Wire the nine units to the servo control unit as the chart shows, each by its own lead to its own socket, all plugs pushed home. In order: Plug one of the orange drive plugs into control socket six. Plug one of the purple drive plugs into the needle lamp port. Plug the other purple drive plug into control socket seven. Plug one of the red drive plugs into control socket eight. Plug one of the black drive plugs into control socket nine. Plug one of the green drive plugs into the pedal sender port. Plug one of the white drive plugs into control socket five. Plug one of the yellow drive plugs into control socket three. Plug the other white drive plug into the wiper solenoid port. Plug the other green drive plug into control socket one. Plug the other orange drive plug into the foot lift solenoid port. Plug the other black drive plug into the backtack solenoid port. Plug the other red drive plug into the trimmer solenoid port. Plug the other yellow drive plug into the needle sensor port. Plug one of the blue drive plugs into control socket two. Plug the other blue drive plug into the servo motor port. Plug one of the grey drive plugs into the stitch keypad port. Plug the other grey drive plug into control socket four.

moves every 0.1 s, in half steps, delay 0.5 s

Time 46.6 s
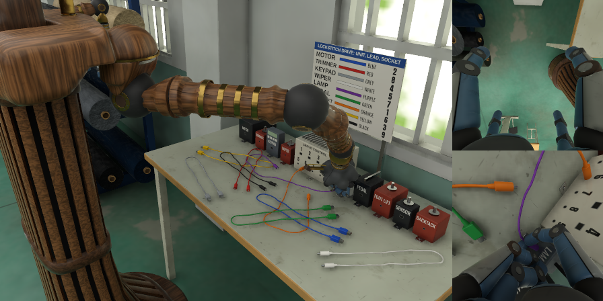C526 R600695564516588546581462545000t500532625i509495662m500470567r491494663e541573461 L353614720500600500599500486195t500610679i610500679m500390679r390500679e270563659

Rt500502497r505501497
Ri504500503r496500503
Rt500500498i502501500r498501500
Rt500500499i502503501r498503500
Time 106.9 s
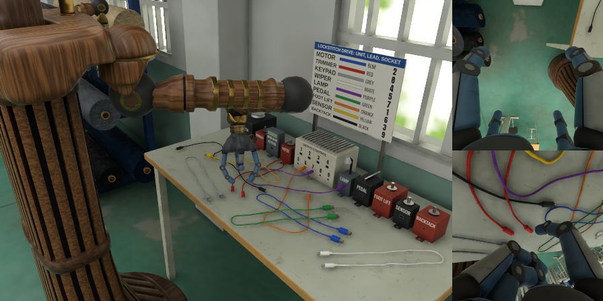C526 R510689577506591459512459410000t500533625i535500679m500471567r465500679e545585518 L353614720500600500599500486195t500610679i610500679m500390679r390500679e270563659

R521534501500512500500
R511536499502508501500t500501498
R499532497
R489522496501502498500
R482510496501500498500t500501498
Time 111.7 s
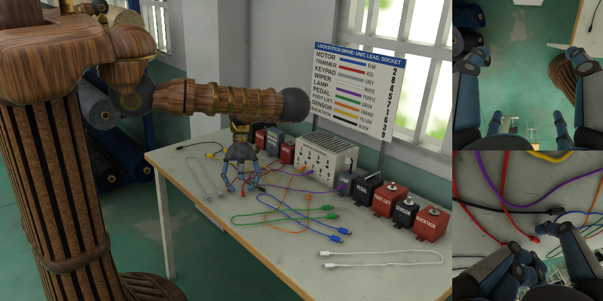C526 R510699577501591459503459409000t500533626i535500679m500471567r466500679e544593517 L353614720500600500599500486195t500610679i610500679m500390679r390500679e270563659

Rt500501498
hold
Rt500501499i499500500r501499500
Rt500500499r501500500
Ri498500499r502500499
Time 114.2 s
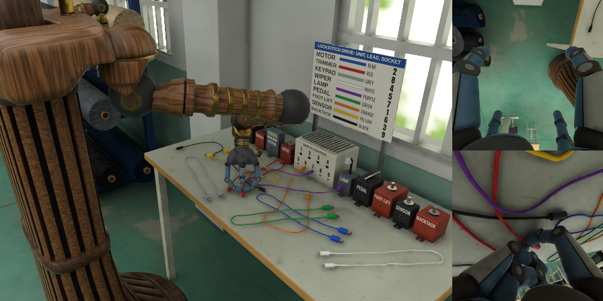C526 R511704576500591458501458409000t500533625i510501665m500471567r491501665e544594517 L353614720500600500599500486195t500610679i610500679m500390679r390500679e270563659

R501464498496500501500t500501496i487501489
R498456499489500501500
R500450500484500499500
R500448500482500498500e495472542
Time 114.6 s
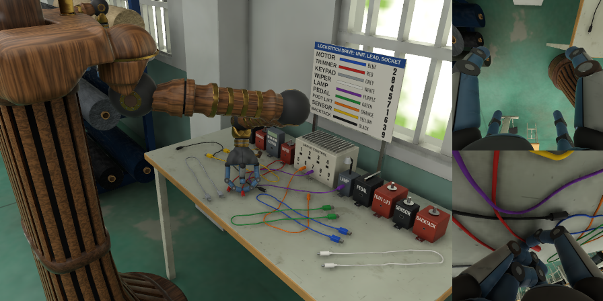C526 R511703576500591458501458409000t500533625i509499664m500471567r492499664e544594516 L353614720500600500599500486195t500610679i610500679m500390679r390500679e270563659

R499452497481500500500e493476542
R501462498484500499500e493486535
R501476498489500501500e494494525
hold
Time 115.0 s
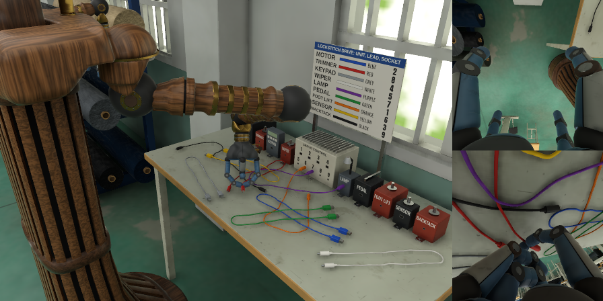C526 R511695576501589454501454411000t500533624i509499664m500471567r492499664e544589520 L353614720500600500599500486195t500610679i610500679m500390679r390500679e270563659

R501496496498500499500
hold
hold
hold
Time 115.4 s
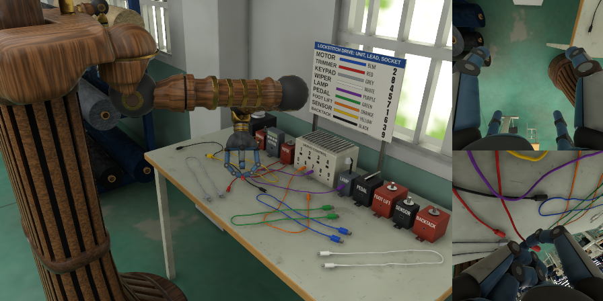C526 R511685575501582443501443418000t500532624i509499663m500471567r492499664e543585526 L353614720500600500599500486195t500610679i610500679m500390679r390500679e270563659

R501496503500508500500
R503490505500516500500
R507480511500532500500
R510472514500546500500e504496487
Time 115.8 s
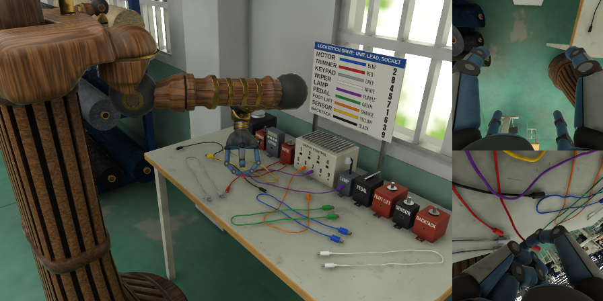C526 R511685575501581442501442419000t500533624i509499663m500471567r492499664e543585526 L353614720500600500599500486195t500610679i610500679m500390679r390500679e270563659

R511468516500550500500
R511470516500552500500
R514474515500552500500
R513478513499552502500e505506472
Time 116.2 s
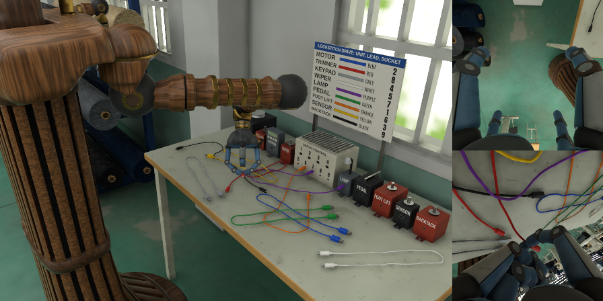C526 R511683577493581442490442419000t500533624i509499663m500471567r492499664e543586525 L353614720500600500599500486195t500610679i610500679m500390679r390500679e270563659

R513480511499552502500e505500464
R514482509500552500500e505504464
R512484508502552501500e506504456
R512484508502552501500e505502451
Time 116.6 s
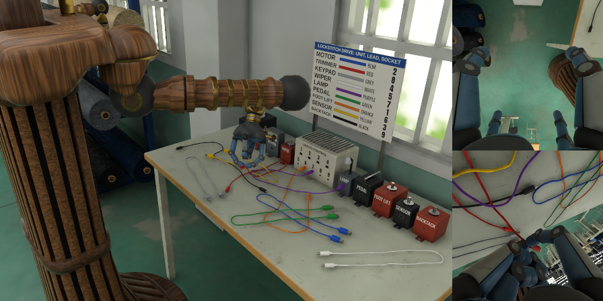C526 R513677581474581448463442427000t500533624i509499663m500471567r492499664e545585519 L353614720500600500599500486195t500610679i610500679m500390679r390500679e270563659

R515486507500550500500e503504451
R515488507500550500500e502506448
R513488506502552501500e502504444
R513488504502552501500e500504441
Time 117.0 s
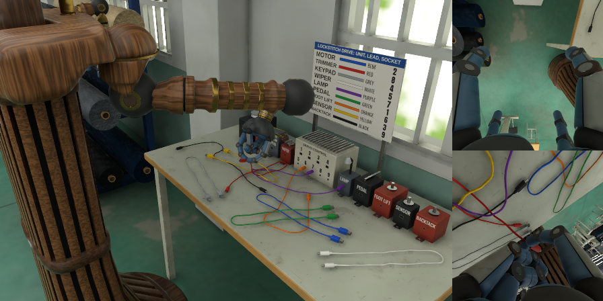C526 R515673584456581461438441447000t500533624i509499663m500471567r492499664e546585510 L353614720500600500599500486195t500610679i610500679m500390679r390500679e270563659

R514490502500552500500e498504441
R511492504500552500500e496504440
R513490504502552501500e495504439
R514492502502552501500e493502439
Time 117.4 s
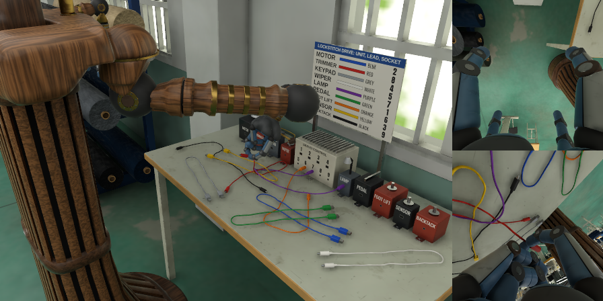C526 R518670588444581484422442478000t500532624i509499663m500471567r492500664e547585498 L353614720500600500599500486195t500610679i610500679m500390679r390500679e270563659

R515494501502552501500e491494436
R515494499502552501500
R515494499502552501500
R516496497502552501500e487490443
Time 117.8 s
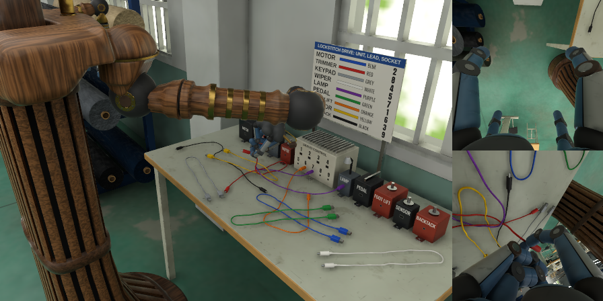C526 R521668590442581506419442511000t500533624i509499663m500471567r492500664e546586485 L353614720500600500599500486195t500610679i610500679m500390679r390500679e270563659

R516498495502552501500e486480445
R516500495501552498500e488476454
R517502493501552498500e487474456
R520504490502552501500e488466465
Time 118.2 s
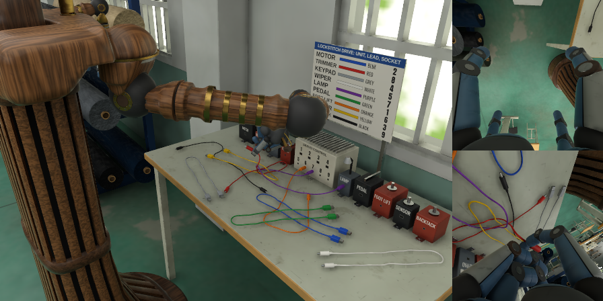C526 R524667591448581526428442537000t500532624i509499663m500471567r492500664e544584471 L353614720500600500599500486195t500610679i610500679m500390679r390500679e270563659

R523506487500552500500
R524508485501550498500
R524508485501546498500
R520508485501542498500
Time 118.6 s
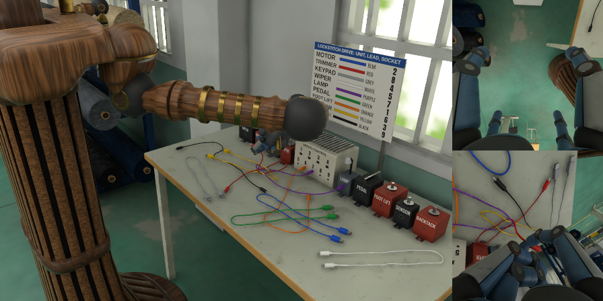C526 R529667592464581546451442565000t500533624i509499663m500471567r492500664e541579460 L353614720500600500599500486195t500610679i610500679m500390679r390500679e270564659

R517508487500540500500e496482492
R517508487500540500500e491538470
R519508487500542500500e486580458
R523510487500546500500e483594461
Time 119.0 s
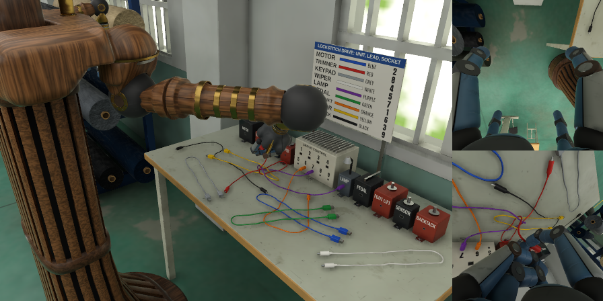C526 R534669590482581555475442577000t500532624i509499663m500471567r492500664e539568456 L353614720500600500599500486195t500610679i610500679m500390679r390500679e270564660

R528512486498552499500
R530514487496554499500
R534516486494552500500
R536522486491552503500
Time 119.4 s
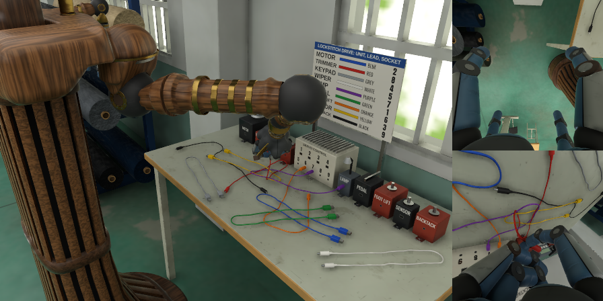C526 R539671587501581558503442581000t500532625i509499663m500471567r492500663e537573450 L353614720500600500599500486195t500610679i610500679m500390679r390500679e270564660

R540528486485552506500
R547534484482548511500e518524554
R552540481478544516500e523508560
R561550480480538515500e520508555
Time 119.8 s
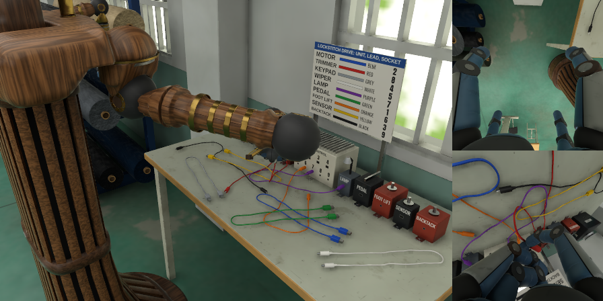C526 R547674584522583552533444576000t500533624i509499663m500471567r492500663e534591447 L353614720500600500599500486195t500610679i610500679m500390679r390500679e270564660

R569558481486530512500e514514542
R568552493491518508500
R560542511
R548534522497502501500
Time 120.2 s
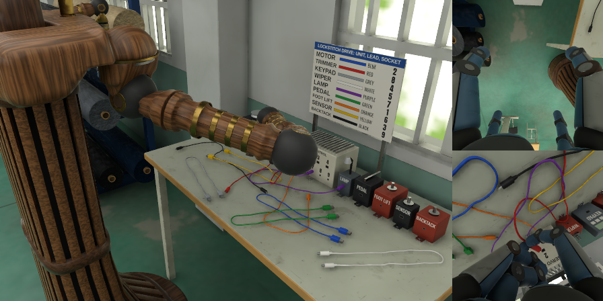C526 R557682580529590532563457564000t500532624i509499663m500471567r492500663e537597456 L353614720500600500599500486195t500610679i610500679m500390679r390500679e270563660

R536526524500500500500
R524516518
R514510509e505502518
R508504502
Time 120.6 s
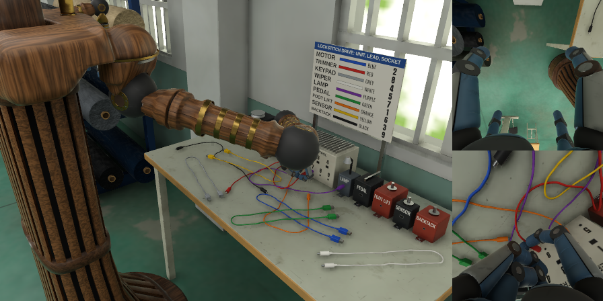C526 R570692579527594521575466557000t500533624i509499663m500471567r492500663e539601465 L353614720500600500599500486195t500610679i610500679m500390679r390500679e270563659

hold
hold
hold
hold
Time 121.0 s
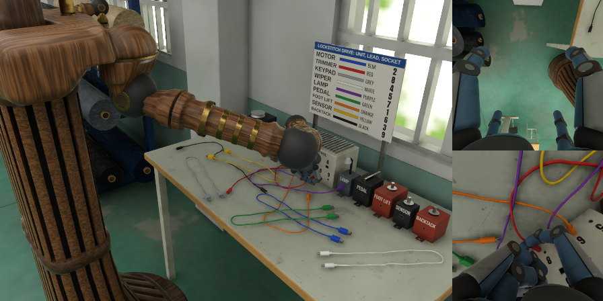C526 R578698584527594520575466557000t500532624i509499663m500471567r492500663e540603470 L353614720500600500599500486195t500610679i610500679m500390679r390500679e270564659

R502500501
R506500502500502500500
R509500505500504500500
R511500506
R511500506500502500500
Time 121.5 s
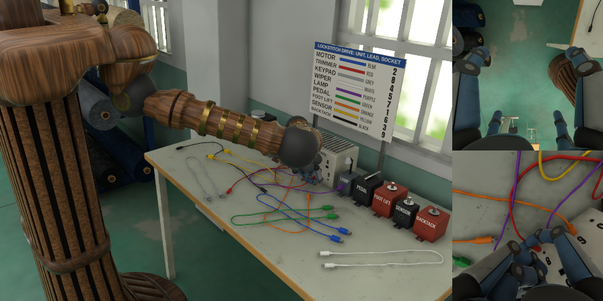C526 R578698584527594521575466557000t500532624i509499663m500471567r492500663e540603471 L353614720500600500599500486195t500610679i610500679m500390679r390500679e270564659

R509498505
R507498504
R507498504
R508498502
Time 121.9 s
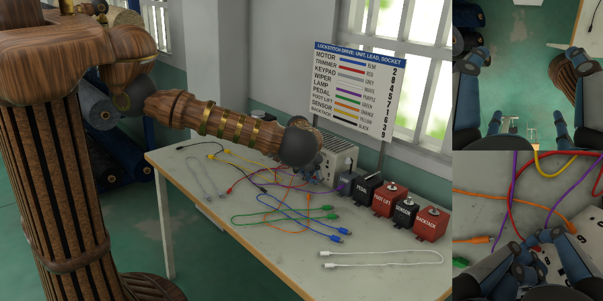C526 R580699585527594520576466556000t500533624i509499663m500471567r492500663e541603473 L353614720500600500599500486195t500610679i610500679m500390679r390500679e270564659

R508496502
R509494505
R511494506
R513492504
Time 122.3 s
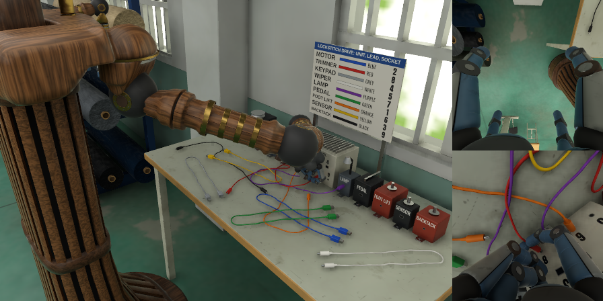C526 R582699587527594520576466555000t500532624i509499663m500471567r492499663e541604474 L353614720500600500599500486195t500610679i610500679m500390679r390500679e270564659

R513492506
R513492506
R515494507
R516494509503502499500
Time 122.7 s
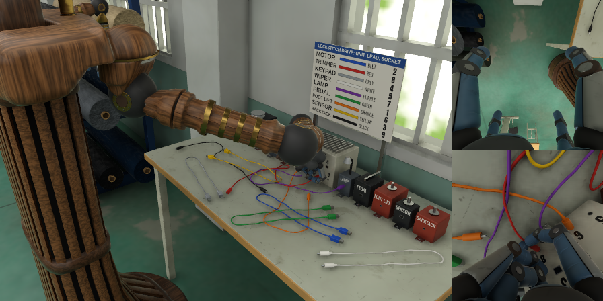C526 R583698587527594519576467555000t500533624i509496663m500471567r491496663e541604476 L353614720500600500599500486195t500610679i610500679m500390679r390500679e270564659

R518494510
R516496509501500498500
R516494509
Rt500502498e504492514
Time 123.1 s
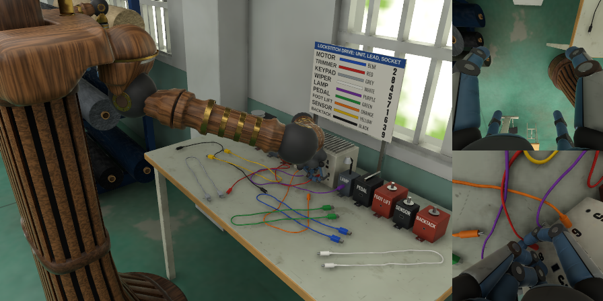C526 R584697588527594519576467555000t500532624i510493663m500471567r491493663e541603477 L353614720500600500599500486195t500610679i610500679m500390679r390500679e270564660

hold
hold
Rt500501495
hold
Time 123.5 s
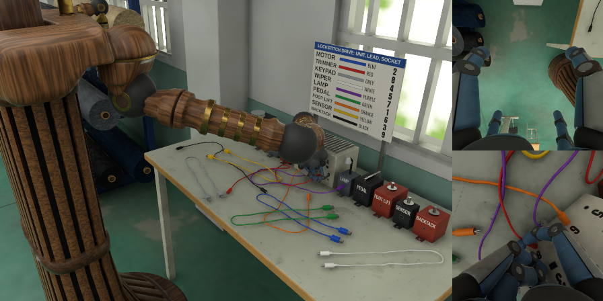C526 R586697589528594520577466555000t500533624i509491663m500471567r491491663e542604478 L353614720500600500599500486195t500610679i610500679m500390679r390500679e270564660

Rt500501494
hold
R515496507t500502498
hold
R515498507
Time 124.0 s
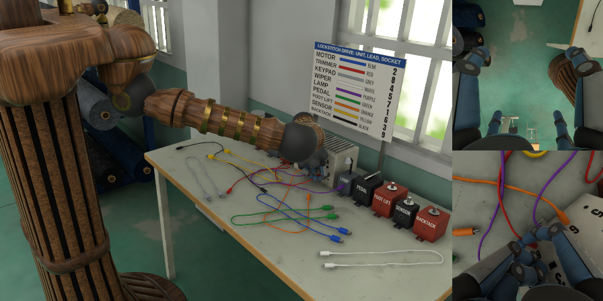C526 R586697589528594520576465555000t500532624i509490663m500471567r491490663e542603478 L353614720500600500599500486195t500610679i610500679m500390679r390500679e270563660

Rt500502496
Rt500502495
Rt500502496
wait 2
R516498507t500502498
hold
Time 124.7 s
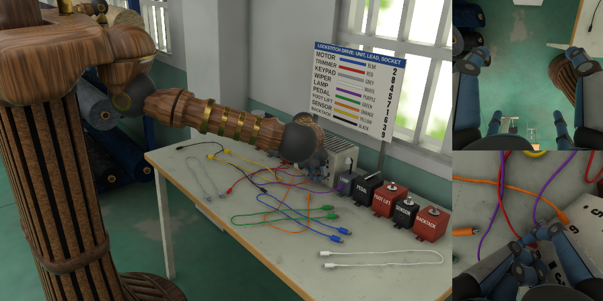C526 R586697589528594520576465555000t500533624i509490662m500471567r491490663e542603478 L353614720500600500599500486195t500610679i610500679m500390679r390500679e270563660

Rt500502496
R518500508t500501493
hold
Rt500502494
hold
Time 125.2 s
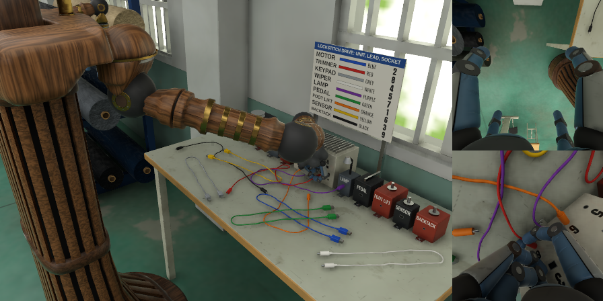C526 R586697589529594520576465555000t500532624i509490662m500471567r491490663e542603478 L353614720500600500599499486195t500610679i610500679m500390679r390500679e270563660

Rt500502498
hold
Rt500502496
Rt500500499
R511500504t500500498i492506495m501510479r508506495
R506500500t500501498
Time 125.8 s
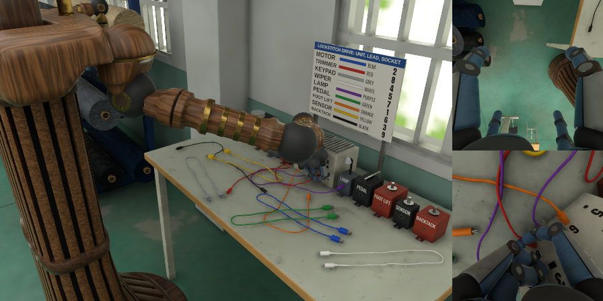C526 R586697589529593521576464554000t500532624i509490662m500471567r491490662e542603478 L353614720500600500599499486195t500610679i610500679m500390679r390500679e270563660

R503500499t500502496
R497500497
R494500494t500502497
R492500493
R490500492
R489500490
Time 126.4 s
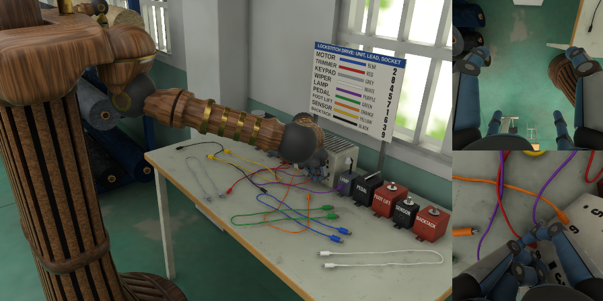C526 R586697589529594520576465555000t500532625i509490662m500471568r491490663e542603477 L353614720500600500599500486195t500610679i610500679m500390679r390500679e270563660

hold
hold
Rt500501497i495499497r505499497
Rt500501498
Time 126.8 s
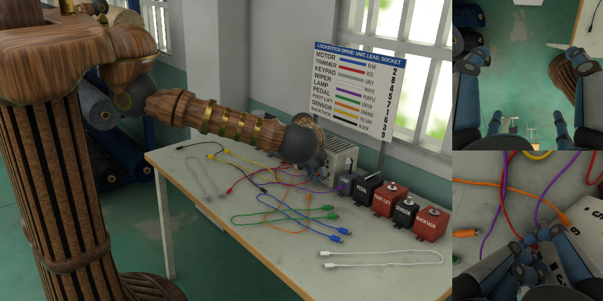C526 R584697589528594520576466555000t500533625i510495663m500471568r491495663e541603476 L353614720500600500599500486195t500610679i610500679m500390679r390500679e270563659

Rt500500499
hold
Ri495499496
Rt500501498i496499497
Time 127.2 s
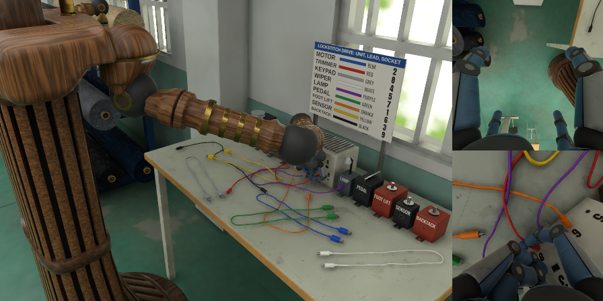C526 R583697588528594520576466555000t500533625i509497663m500471568r491497663e541604475 L353614720500600500599500486195t500610679i610500679m500390679r390500679e270563659

Rt500501497i504500503r496500503
Ri502501500r498501500
Ri502502500r498503500
Rt500500499i503502502r497503502
Rt500500499i504501503r496502503
Ri504501503
Rt500501497i504501503r496500503
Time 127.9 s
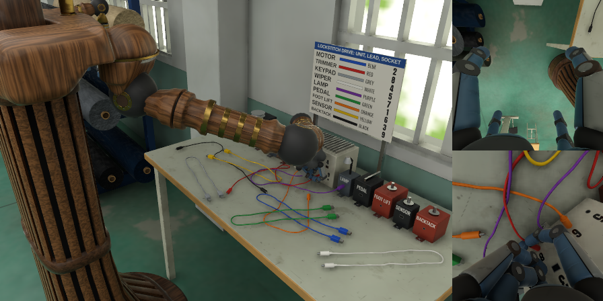C526 R583697588528594520576466555000t500532625i510497664m500471568r491497664e541604475 L353614720500600500599500486195t500610679i610500679m500390679r390500679e270563659

Ri504501502r496500503
Rt500502496i504501502r496500502
Ri504501502r496500502
Rt500500498i504501502r496500502
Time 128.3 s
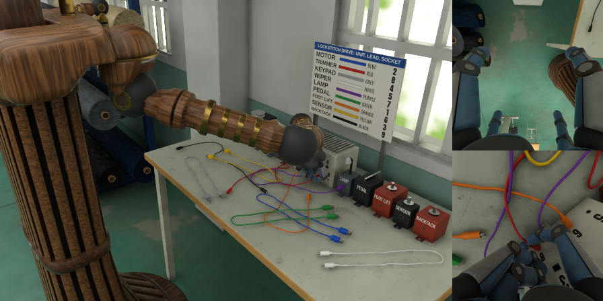C526 R583697587528594520576466555000t500532625i514499666m500471568r486500667e541604475 L353614720500600500599500486195t500610679i610500679m500390679r390500679e270563659

Rt500500499i504501502r496500502
Ri504500502r496500502
R499498497t500501497i505500503r495500503
R492488493r495500503e503488499
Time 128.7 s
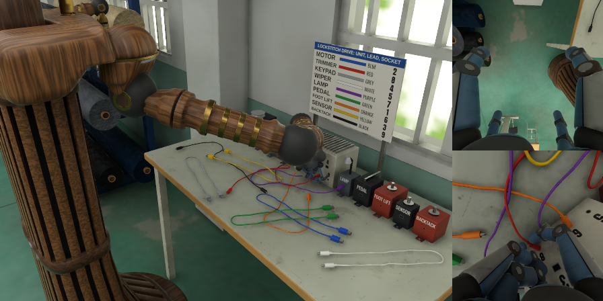C526 R583697587528594520576466555000t500532625i517500668m500471568r483500669e541604475 L353614720500600500599500486195t500610679i610500679m500390679r390500679e270563659

R483472488t500502496i505500503r495500503
R464446482500504500500i505500503r495500502
R444426478500510500500t500502496i505500503r495500502e501466471
R428418481500516500500i505500502r495500502e503462478
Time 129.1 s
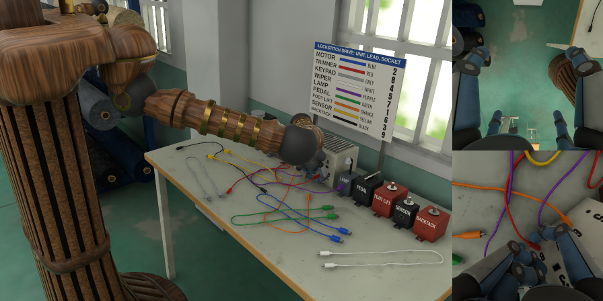C526 R583697587528594520576466555000t500532625i520500669m500471568r478500672e541603475 L353614720500600500599500486195t500610679i610500679m500390679r390500679e270563659

R418426488500524500500i505500502e505472497
R428444493500538500500t500501497i504500502r497500502e506490519
R444466498500548500500e508506534
R458482499500552500500e508514547
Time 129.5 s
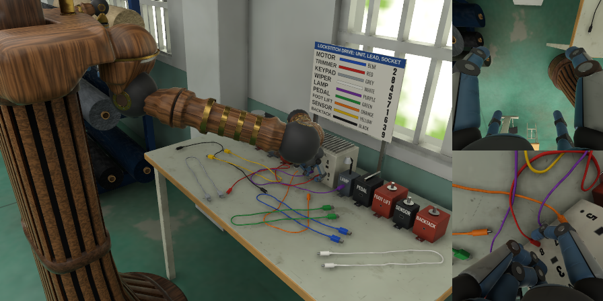C526 R576686584529594519578465552000t500532626i526500673m500471568r472500675e541598469 L353614720500600500599500486195t500610679i610500679m500390679r390500679e270563659

R465490499499552497500i501500501r498500501e508518553
R471494499499552497500i501500501r498500501e506522552
R473496500499552497500t500502496i501500501e505524556
R475498498499552497500t500502496i502500501r499500501e502524558
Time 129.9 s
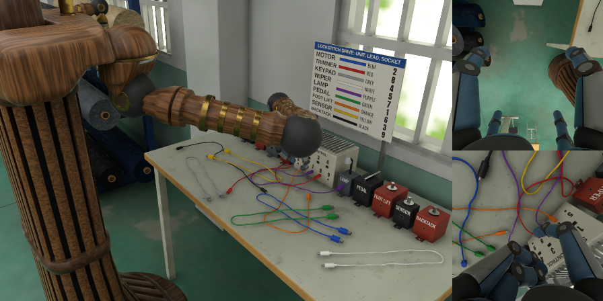C526 R561674583534593512589464529000t500533625i531500676m500471568r468500677e542595471 L353614720500600500599500486195t500610679i610500679m500390679r390500679e270563659

R477500499499552497500e502518558
R477502499499552497500i502500501e506496559
R475502500497550497500t500501498i501500501e511470563
R473502500497550497500t500500498e513450563
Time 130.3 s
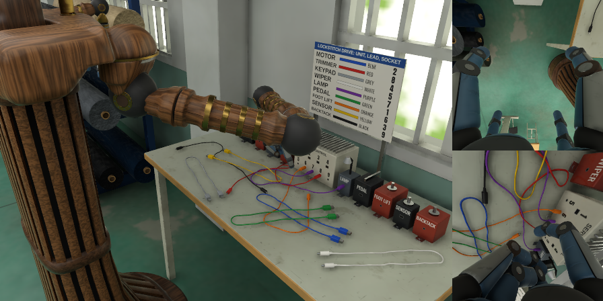C526 R554672582537593498593463493000t500533626i532500677m500471568r466500678e543599481 L353614720500600500599500486195t500610679i610500679m500390679r390500679e270563659

R471504499498552499500i501500501e509458558
R459508497498552499500t500501497e503476556
R446514497498548499500t500501496e500488552
R434528497498538499500t500502496e496510545
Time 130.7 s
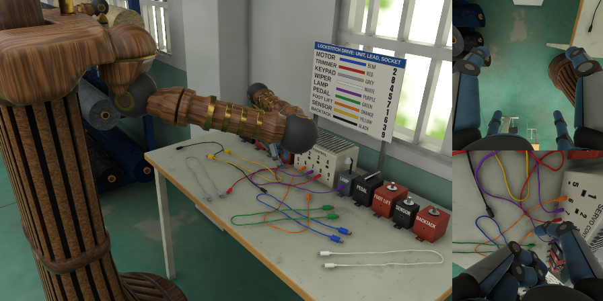C526 R550673582536592485584461463000t500533625i534500678m500471568r465500679e544598492 L353614720500600500599500486195t500610679i610500679m500390679r390500679e270563659

R428542495500526500500e491536535
R445550495500516500500e490542524
R474550496
R490538497499502502500t500501498
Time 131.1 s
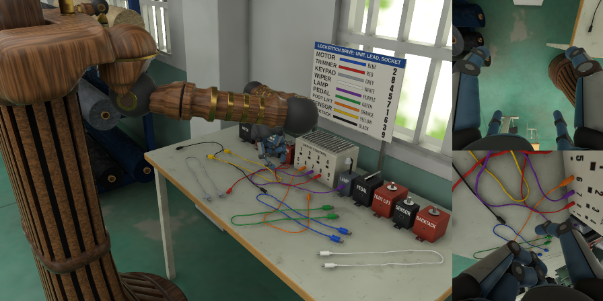C526 R541674582529591471563459434000t500533625i535500679m500471568r465500679e546592504 L353614720500600500599500486195t500610679i610500679m500390679r390500679e270563659

R497522497t500500498
R501508498
Rt500501497
Rt500501496
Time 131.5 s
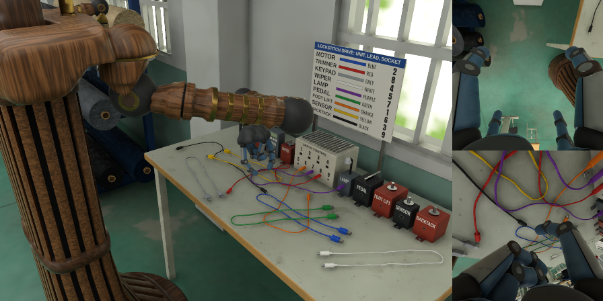C526 R528685581524591465550458424000t500533625i535500679m500471568r465500679e544599509 L353614720500600500599500486195t500610679i610500679m500390679r390500679e270563659

Rt500502496
hold
hold
R499512497t500501498
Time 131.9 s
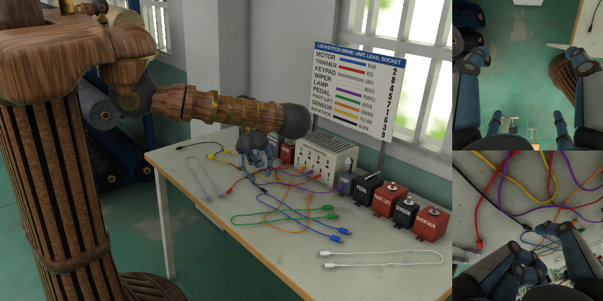C526 R528688581523591465550458424000t500532625i535500679m500471568r465500679e543601509 L353614720500600500599500486195t500610679i610500679m500390679r390500679e270563659

R496526499502496501500t500500499
R496538499e495514509
R499542497501496498500t500500499
R499534497
R499522497t500501498
R499510497502500501500
